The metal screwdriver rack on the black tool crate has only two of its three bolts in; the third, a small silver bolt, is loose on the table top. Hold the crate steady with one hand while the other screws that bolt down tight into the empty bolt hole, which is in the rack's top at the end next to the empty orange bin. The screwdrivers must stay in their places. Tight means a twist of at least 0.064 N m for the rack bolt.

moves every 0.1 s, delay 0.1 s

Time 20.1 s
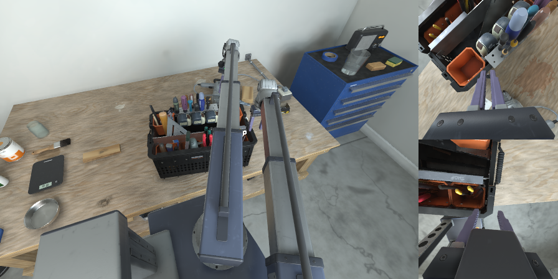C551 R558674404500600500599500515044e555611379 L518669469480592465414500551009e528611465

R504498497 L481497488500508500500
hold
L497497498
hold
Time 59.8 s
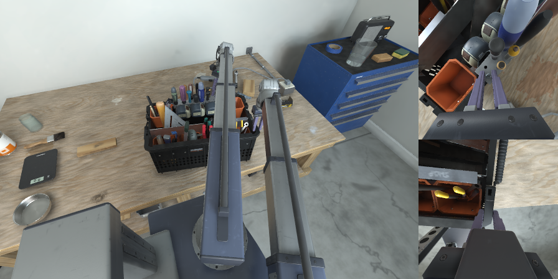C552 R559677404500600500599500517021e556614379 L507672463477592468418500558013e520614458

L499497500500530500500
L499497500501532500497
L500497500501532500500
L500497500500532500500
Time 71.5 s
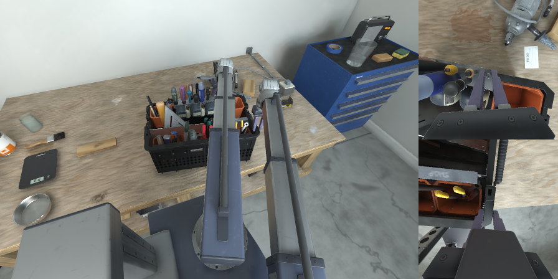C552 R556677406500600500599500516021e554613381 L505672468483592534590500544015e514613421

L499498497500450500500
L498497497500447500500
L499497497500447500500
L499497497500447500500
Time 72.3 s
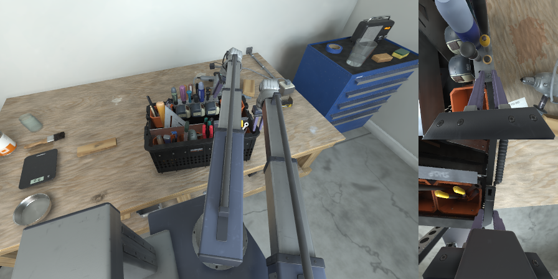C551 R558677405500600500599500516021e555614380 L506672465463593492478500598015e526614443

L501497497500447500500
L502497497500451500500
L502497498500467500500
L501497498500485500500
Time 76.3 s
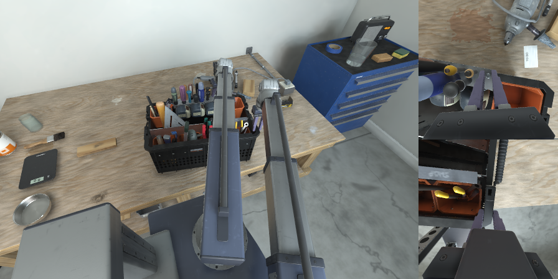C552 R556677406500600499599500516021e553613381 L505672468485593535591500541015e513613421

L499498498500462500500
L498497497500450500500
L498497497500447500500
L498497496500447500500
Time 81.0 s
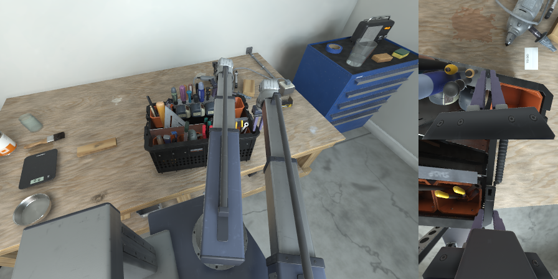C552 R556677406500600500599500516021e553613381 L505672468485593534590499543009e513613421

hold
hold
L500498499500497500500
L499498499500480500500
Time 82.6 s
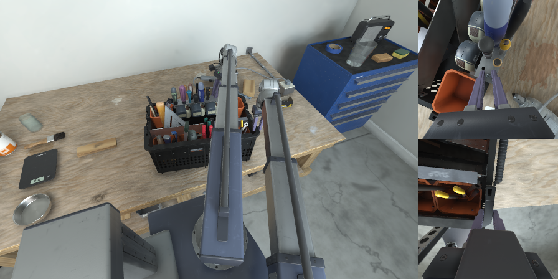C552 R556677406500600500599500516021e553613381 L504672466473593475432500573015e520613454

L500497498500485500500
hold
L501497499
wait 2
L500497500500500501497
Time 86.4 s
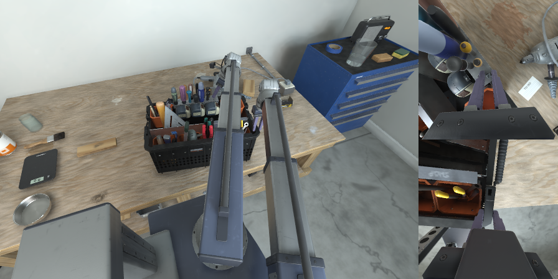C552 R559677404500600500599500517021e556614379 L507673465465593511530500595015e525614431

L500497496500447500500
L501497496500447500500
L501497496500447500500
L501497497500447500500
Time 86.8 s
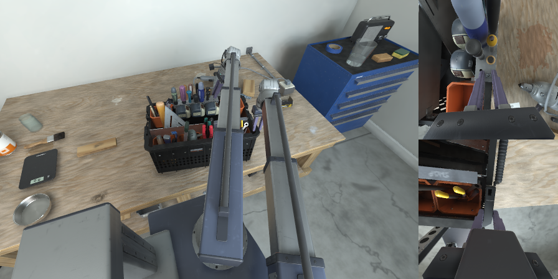C552 R556677406500600500599500516021e553613381 L504672466466593486462500593015e523613447

L501497497500450500500
L502497498500467500500
hold
L501497499500497500500
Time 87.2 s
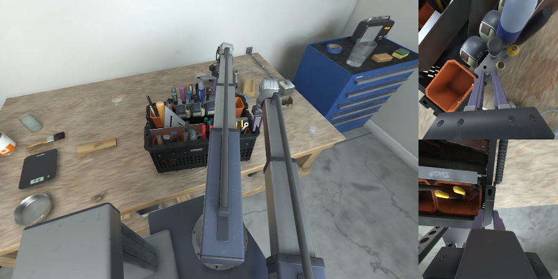C552 R556677406500600500599500516021e553613381 L504672466478593470419500559015e517613458

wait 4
R501498499
hold
hold
hold
L501497499500500500497
L501498498500502500500
L500498499500511499500
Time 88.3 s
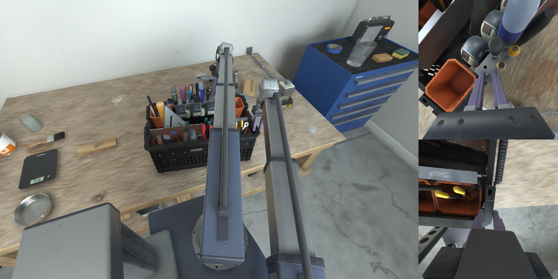C552 R556677406500600500599500516021e553613381 L505672466478593470419500558015e517613459

L500498499500522500500
L499497500500530500497
L499497500500532500500
L499497500500532500497
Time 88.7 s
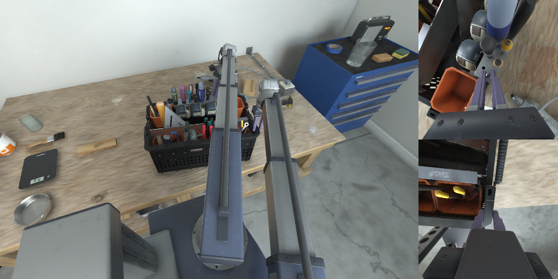C551 R562675407500600500599500517021e559612382 L509671466471593477438500579010e525612456

L500497500500532500500
L500497500500531500500
L500497500500532500500
L500497500500531500500
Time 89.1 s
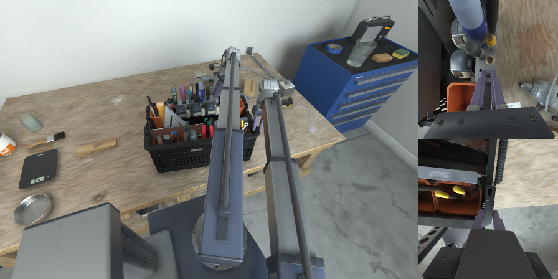C551 R562675407500600500599500517021e559612382 L509671467464593491476500597009e529612448

L501497500500532500500
L501497500500531500500
L501497500500532500500
L501497500500531500500
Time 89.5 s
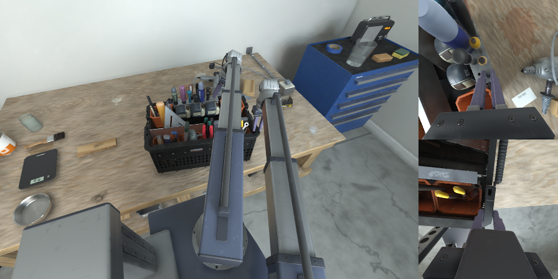C551 R562675407500600500599500517021e559612382 L509671468464593507518499598009e529612439

L501497500499531500500
L501498500499532500500
L502498499499532500500
L502498499500531500500
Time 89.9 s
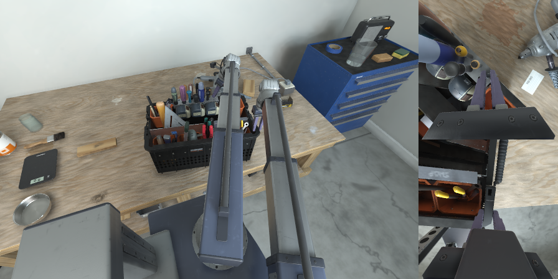C551 R562675407500600500599500517021e559612382 L509671468470593521556500583009e526612431

L502498499500531500500
L502498499500531500500
L502498499500530500506
L501498498500520500500
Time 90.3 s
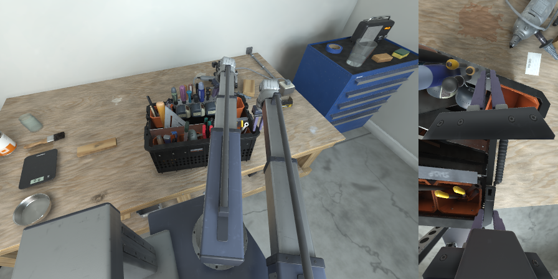C551 R562675407500600500599500517021e559612382 L510671469481593531585500553009e521612424

hold
hold
hold
L501498499
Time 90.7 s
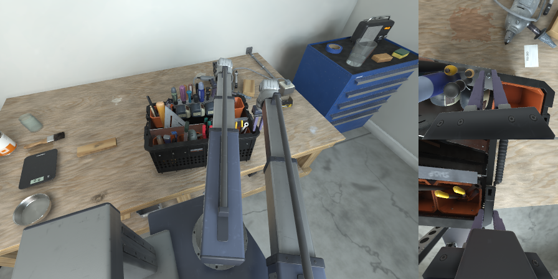C551 R561675407500600500599500517021e559612382 L510671468485593533591500542015e518612422

L501498499500497500500
L500498499500481500500
L498498498500462500500
L498497498500450500500
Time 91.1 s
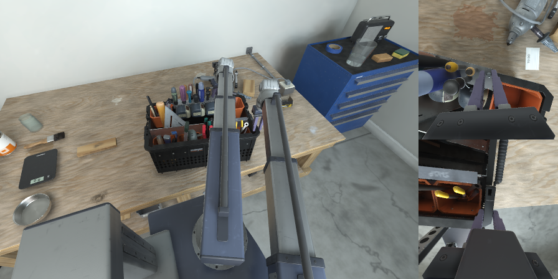C551 R562675407500600500599500517021e559612382 L510671468481593531584500555015e519612423

L498497497500447500500
L499497497500446500500
L500497497500447501500
L500497496500447501500
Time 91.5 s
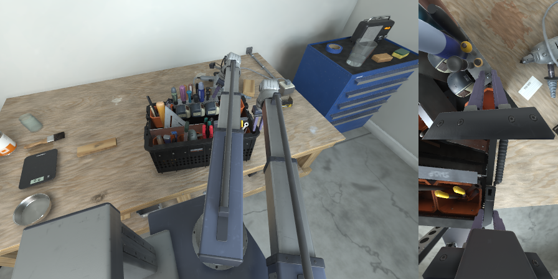C552 R556677406500600500599500516021e553613381 L504672467466593511530499595015e522613433

L500497496500448500500
L500498496500447500500
L501497497500446500500
L502497497500447500500
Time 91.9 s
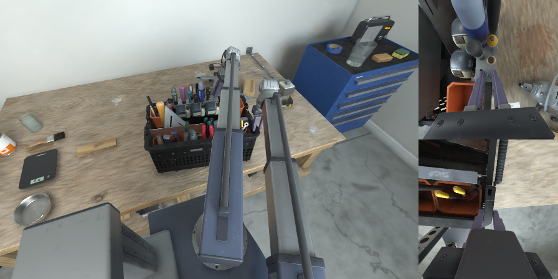C552 R556677406500600500599500516021e553613381 L504672466466593486461500592015e523613447

L502497497500451500500
L502497497500466500500
hold
hold
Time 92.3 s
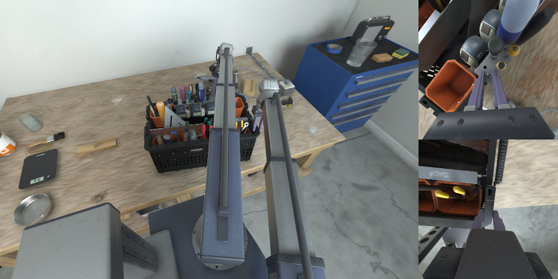C551 R562675407500600500599500517021e559612382 L510671466478593471419499558015e522612458

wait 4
R500498499
hold
hold
L500497500499500499497
L500497500499502499500
L499497500500511500500
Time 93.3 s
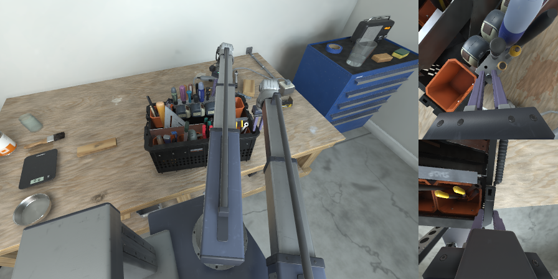C552 R556677406500600500599500516021e553613381 L505672465479593470419500558015e516613458

L499497500500522500500
L499497500500530500497
L499497501500531500500
L499498501501532500497
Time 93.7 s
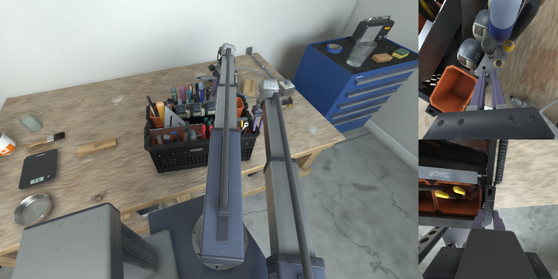C552 R556677406500600500599500516021e553613381 L504672466473593475434501575010e519613456

L500498501501532500500
L500498501501532500500
L500498501500531500500
L500498501500531500500
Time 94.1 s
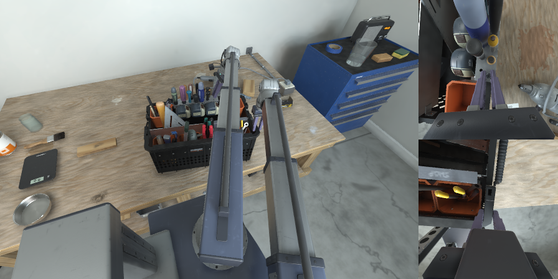C552 R559677404500600500599500517021e556614379 L507673464465593489471500596009e526614445

L500498501500532500500
L500498501500532500500
L500498501500532500500
L501498501500531500500
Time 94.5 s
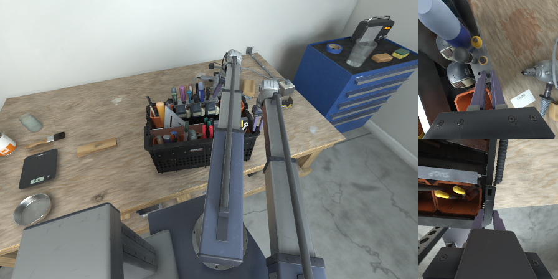C552 R559677404500600500599500517021e556614379 L507673465464593504513500599009e526614437

L501498501500531500500
L501498501500531500500
L501498501500532500500
L501498500500532500500
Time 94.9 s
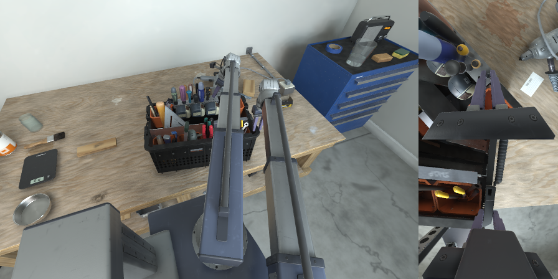C552 R559677404500600500599500517021e556614379 L507673466469593518551500586009e524614428

L501498500500531500500
L501498500500531500500
L502498500500529500506
L501498499500520500500
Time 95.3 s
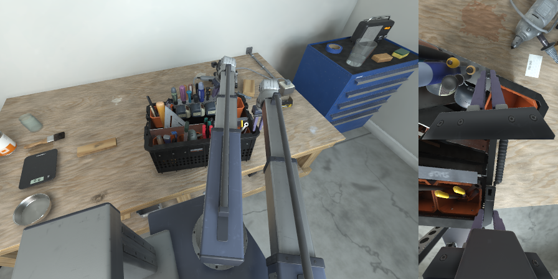C552 R559677404500600500599500517021e556614379 L507673466479593530582500557009e519614422

hold
L500498499
L500498499500497500500
L499498499500481500500
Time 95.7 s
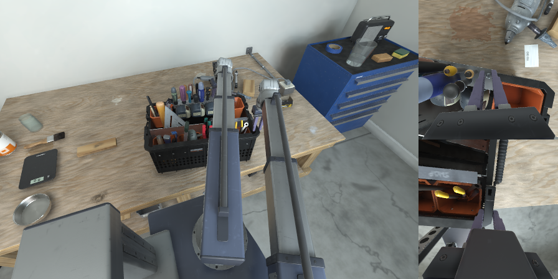C552 R559677404500600500599500517021e556614379 L508673466485593533591500542015e516614420

L499498498500462500500
L499497498500450500500
L498497497500447501500
L498497496500448501500
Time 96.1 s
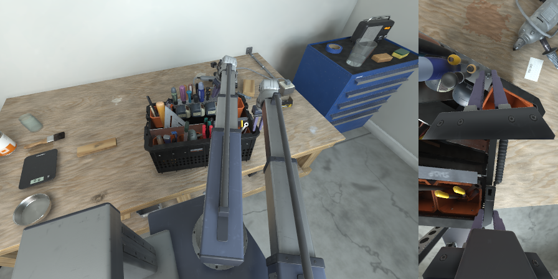C552 R559677404500600500599500517021e556614379 L507673466474593524567500574015e521614425

L499497496500447500500
L499498496500447500500
L500497496499447500500
L501497496499447500500
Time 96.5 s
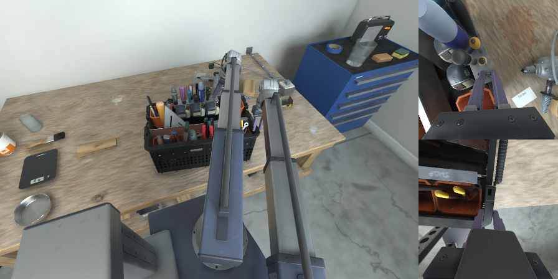C552 R559677404500600500599500517021e556614379 L507673465464593502504500600015e526614438

L501497496500447500500
L501497497500447500500
L502497497500450500500
L502497498499466500500
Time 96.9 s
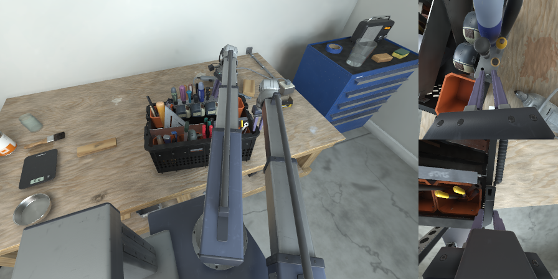C552 R559677404500600500599500517021e556614379 L507673464472593478439500579015e523614452

hold
L501497499500497500500
hold
hold
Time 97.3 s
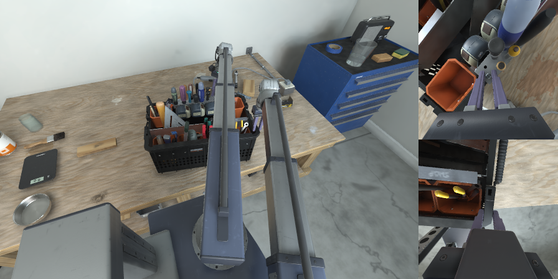C552 R556677406500600500599500516021e553613381 L504672465480593470418501558015e516613459

L500497499500501501497
L501497499501503501500
L500497499501512501500
L500498500501522500497
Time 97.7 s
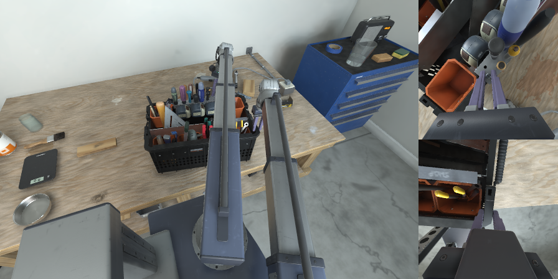C552 R556677406500600500599500516021e553613381 L505672466478593471420500560012e516613458

L499497500500530500500
L499497501500532500497
L499497501500532500500
L499497501500531500500
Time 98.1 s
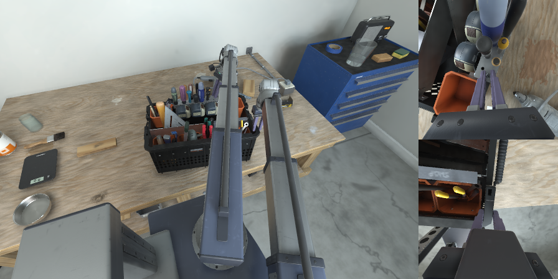C552 R559677404500600500599500517021e556614379 L507673464469593481447500585009e524614451

L499497501500531500500
L500497501500531500500
L500497501500531500500
L500497501500532500500
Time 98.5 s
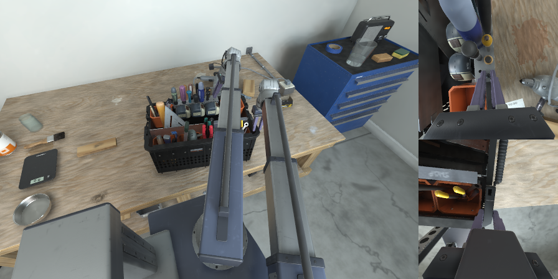C552 R559677404500600500599500517021e556614379 L507673464464593496486500599009e526614443

L500497501500532500500
L500497501500532500500
L500497501499531500500
L501497501499531500500
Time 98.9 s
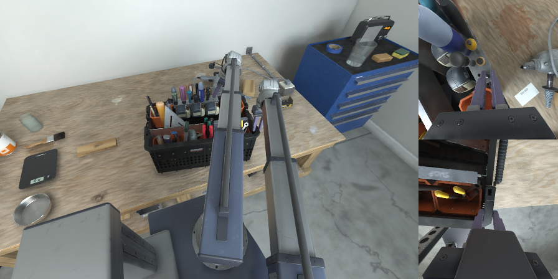C552 R559677404500600500599500517021e556614379 L507673465465593511528500596009e526614434

L501497501500531500500
L501497500500531500500
L501498500500531500500
L501498500500532500500
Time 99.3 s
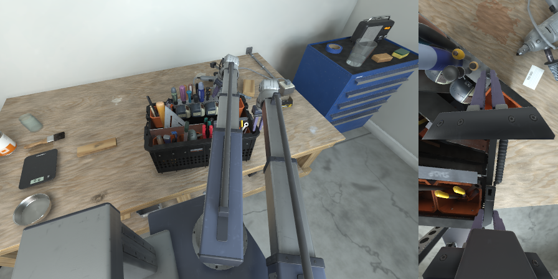C552 R559677404500600500599500517021e556614379 L507673466472593523564500577009e523614426

L501498500500532500500
L501498500500530501506
L501498499500520501500
hold
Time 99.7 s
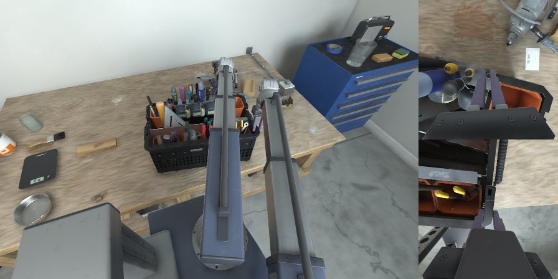C552 R559677404500600500599500517021e556614379 L508673466484593532589500545009e517614421

hold
L500498499500496500500
L500498499500480500500
L499498498500462500500
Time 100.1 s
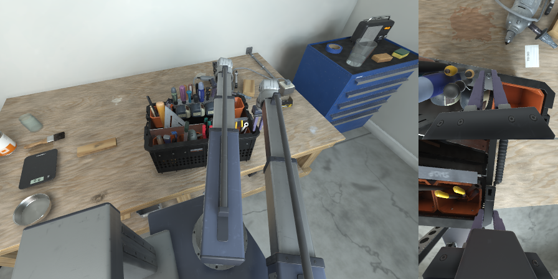C552 R559677404500600500599500517021e556614379 L507673466484593532590500544015e516614420

L499497498500450500500
L498497497500447500500
L499497496500447500500
L499497496500447500500
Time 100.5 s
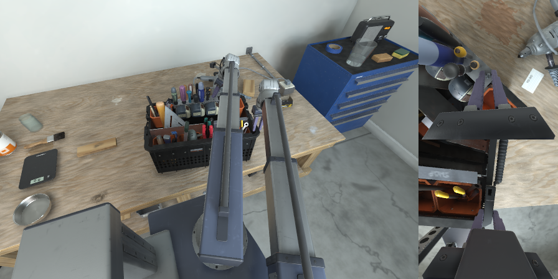C552 R559677404500600500599500517021e556614379 L507673466468593517546500589015e523614428

L499497496500447500500
L500497496500447500500
L501497496500447500500
L501497497500448500500
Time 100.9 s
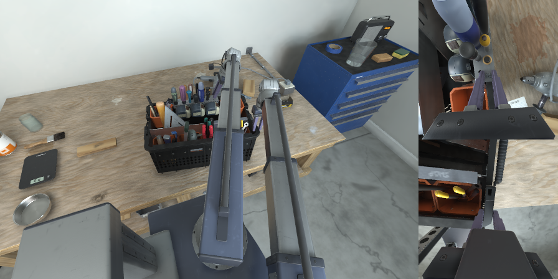C552 R559677404500600500599500517021e556614379 L507673464465593492478500598015e526614442

L501497497500447500500
L502497497500450500500
L502497498500467500500
L501497498500485500500
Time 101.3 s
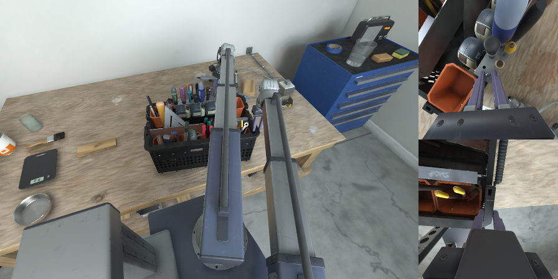C552 R556677406500600500599500516021e553613381 L505673466477593472422500563015e518613456

hold
hold
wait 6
L500498500500500500497
L500498500500502500500
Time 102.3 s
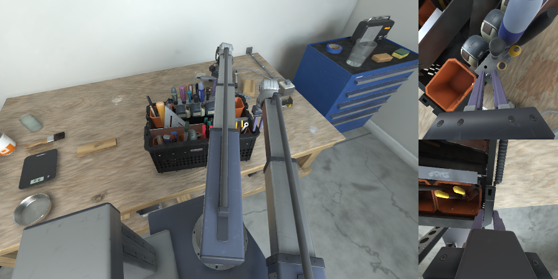C552 R559677404500600500599500517021e556614379 L507673463479593471418500558015e519614456

L500498500500512500500
L500498499500523500500
L499498500500530500497
L498497500501532500500
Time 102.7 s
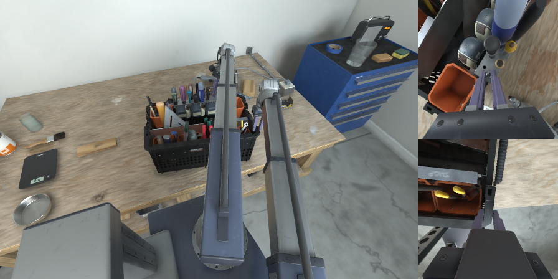C552 R556677406500600500599500516021e553613381 L504673466474593475431500572010e518613456

L499497501500532500497
L499497501500531500500
L499497501500531500500
L500497501500532500500
